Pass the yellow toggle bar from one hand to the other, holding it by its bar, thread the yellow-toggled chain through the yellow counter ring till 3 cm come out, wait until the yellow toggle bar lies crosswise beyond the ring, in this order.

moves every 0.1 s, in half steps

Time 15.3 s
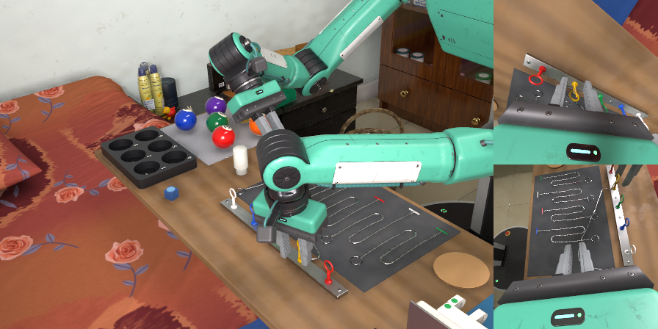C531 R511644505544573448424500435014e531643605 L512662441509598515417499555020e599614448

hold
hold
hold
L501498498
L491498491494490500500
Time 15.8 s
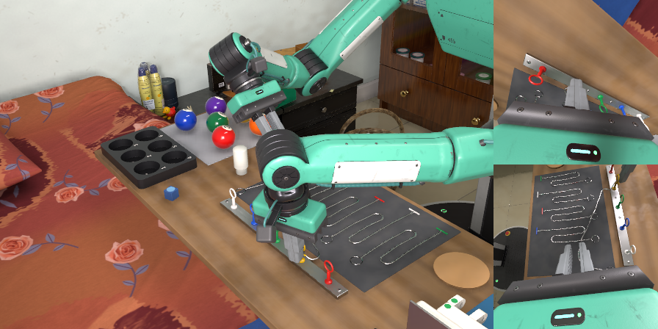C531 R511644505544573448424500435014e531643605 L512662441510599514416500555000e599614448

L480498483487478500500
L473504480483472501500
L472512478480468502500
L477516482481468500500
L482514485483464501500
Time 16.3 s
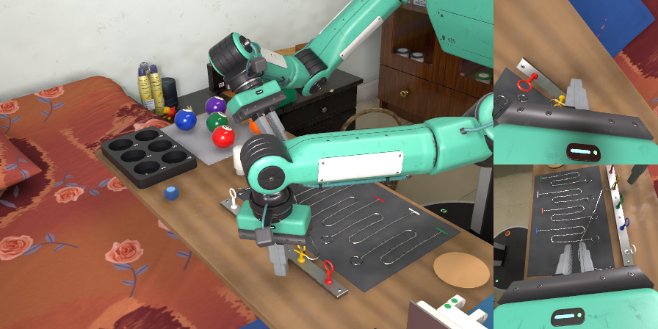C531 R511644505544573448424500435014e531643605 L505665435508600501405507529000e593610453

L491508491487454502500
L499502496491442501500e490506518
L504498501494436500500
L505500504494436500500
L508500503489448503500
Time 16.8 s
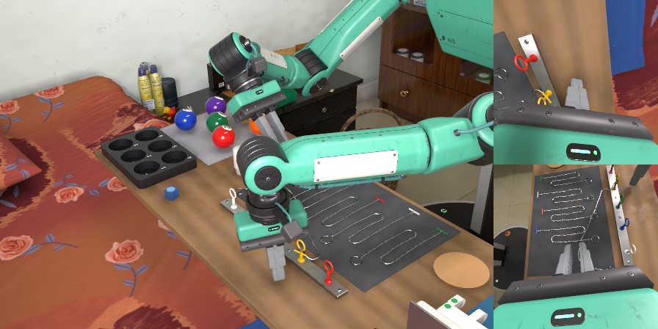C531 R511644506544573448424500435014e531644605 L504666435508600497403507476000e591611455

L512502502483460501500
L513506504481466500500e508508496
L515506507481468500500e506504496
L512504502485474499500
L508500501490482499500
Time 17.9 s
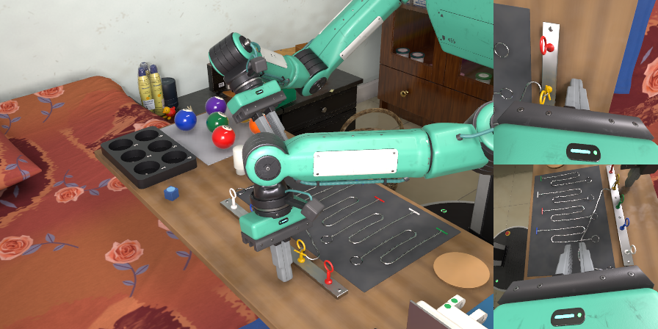C531 R511644506544573448424500435014e531643605 L507667436511598483415500448000e594614454

L506462508515532501520
L505468504516564495500
L504488501512592489516
L501498503510606489500
L503498503509604491510
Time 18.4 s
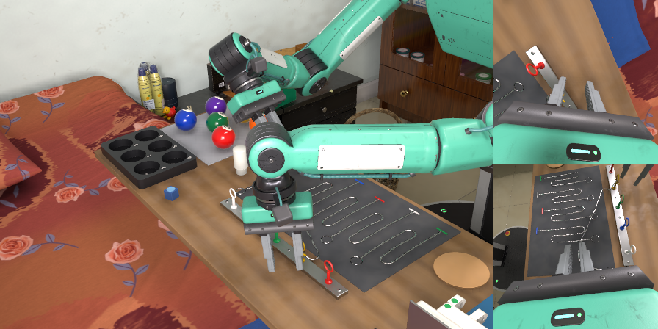C531 R511644506544573448424500435014e531643605 L507663437508599489402510517045e596611450

L511494510512580496500
L521492518517550499500
L525494525518536502500
L523498525518532502500
L518502523519532500500
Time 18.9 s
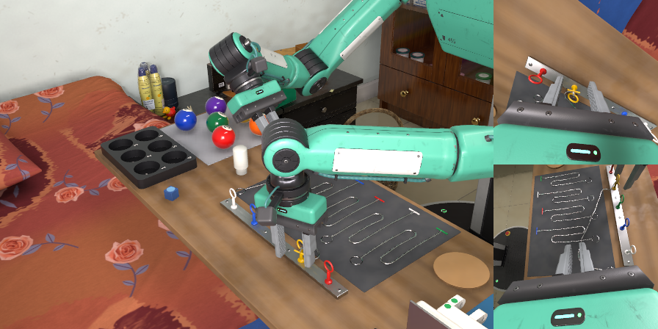C531 R511644505544573448424500435014e531643605 L512662442506600500419504559046e602613444

L513500517518530502500
L509500511512518502500
L504498506
hold
hold
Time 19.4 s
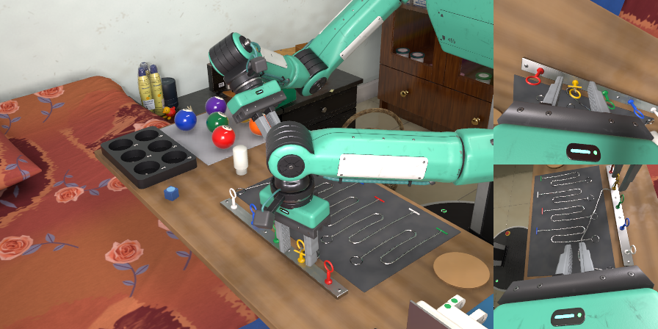C531 R511644506544573448424500435014e531643605 L513662443505600507427499568046e604614443

L502498501500500500474
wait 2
L502498501
hold
L502498501500500500495
L499498497497502501500
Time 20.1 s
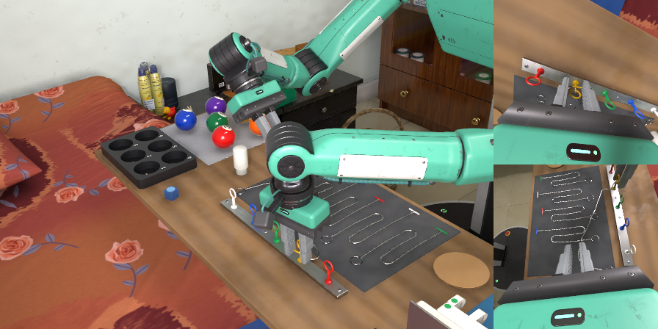C531 R511644505544573448424500435014e531643605 L513662443505600507427499568024e604614443

L485500489491508509500
L469502479484516518500e496502505
L461502477480522523500
L460502476479522525500
L460500474478522527500
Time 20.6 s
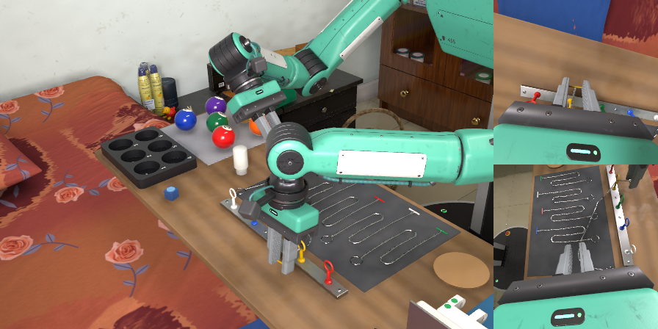C531 R511644506544573448424500435014e531644605 L504663437488599492439500579024e604614443

L464502475481520525500
L479512487489512515500
L498522499
L515518511
L524508516
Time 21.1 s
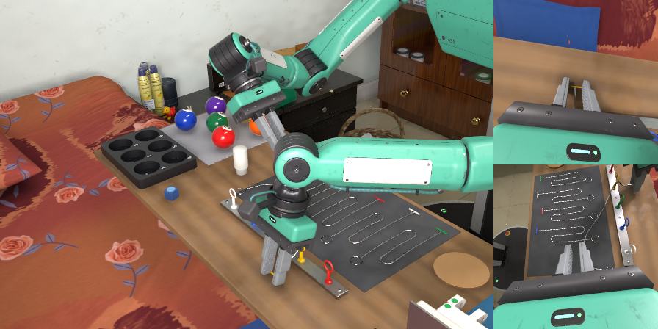C531 R511644505544573448424500435014e531644605 L502667436479597486445500584024e607617442

L521500513
hold
hold
hold
hold
L502496501500500500512
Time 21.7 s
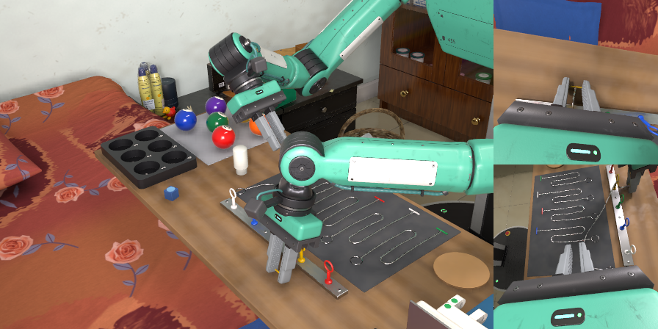C531 R511644505544573448424500435014e531644605 L503668437479597486445500583024e609618441

hold
hold
L501498503
L501494503500500500514
L502474501
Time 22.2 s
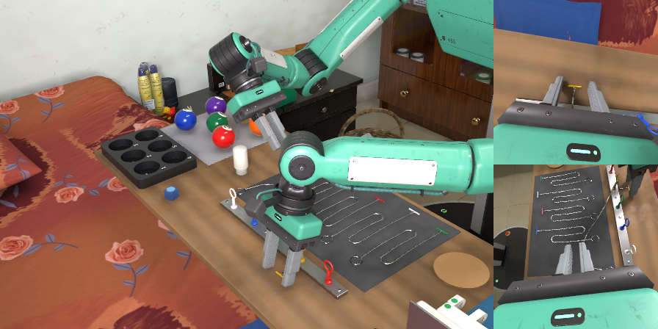C531 R511644505544573448424500435014e531644605 L503667437479597486445500583050e609618441

L502448501499500504500
L504420501494500511500
L508402503489500520520
L517404506486500529500
L528422511487500532500
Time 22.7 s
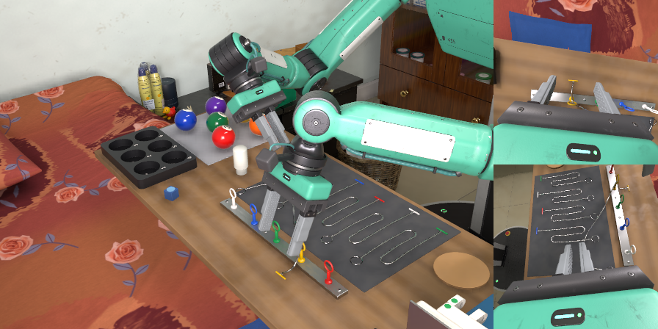C531 R511644506544573448424500435014e531644605 L505647438466592479445498584070e615613434

L524456510493500521500
L509482505
hold
hold
hold
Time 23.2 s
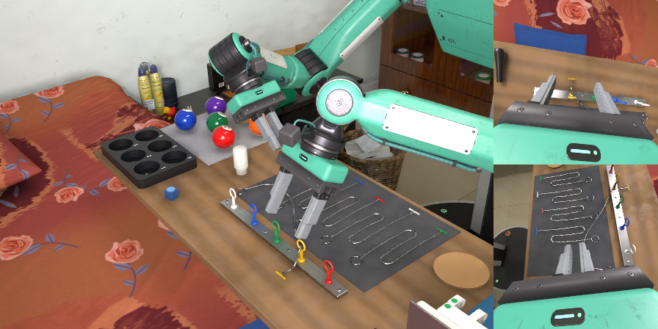C531 R511644505544573448424500435014e531644605 L507642439458588477445496584070e620614431

hold
hold
hold
hold
hold
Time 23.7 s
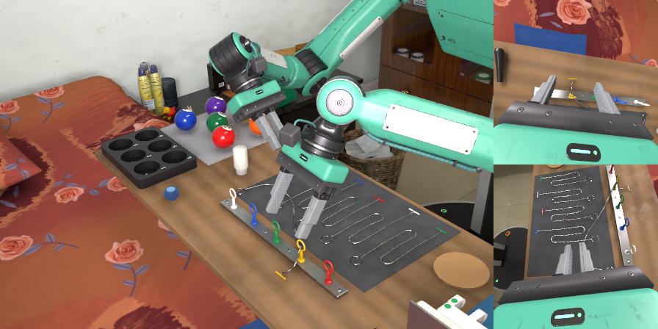C531 R511644505544573448424500435014e531644605 L508642439458588477445496584070e620614431

hold
hold
hold
hold
hold
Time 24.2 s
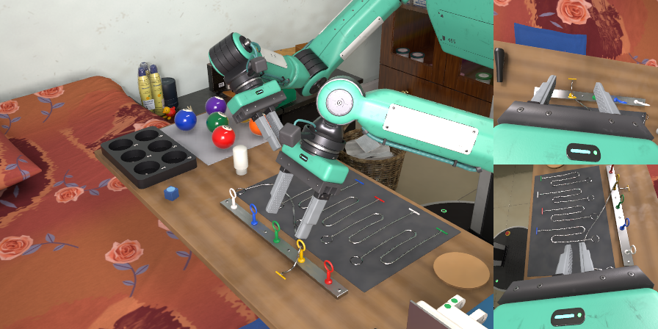C531 R511644505544573448424500435014e531644605 L508642439458588477445496584070e620614431

hold
hold
hold
hold
hold
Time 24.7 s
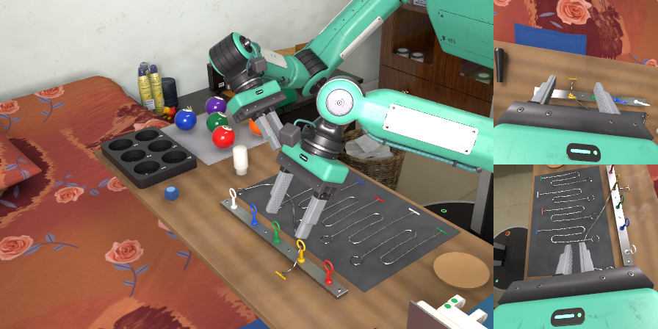C531 R511644505544573448424500435014e531644605 L508642439458588477445496584070e620614431

done
